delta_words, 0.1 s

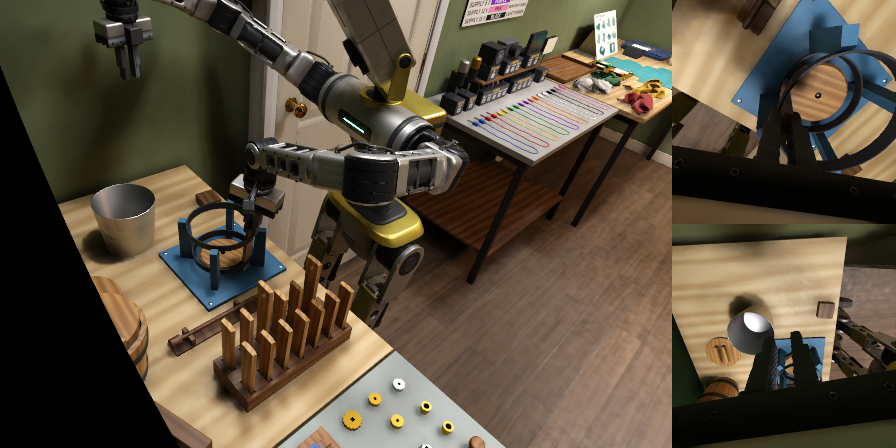R -413 473 1061, 0 100 0, 58 0 81, 16. L -97 714 842, -10 99 4, -93 -11 34, 9. Base. Camera 864, 9 62 78, 99 -14 0

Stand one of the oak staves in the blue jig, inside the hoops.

R right 0 L right 0 open 10 B500500500
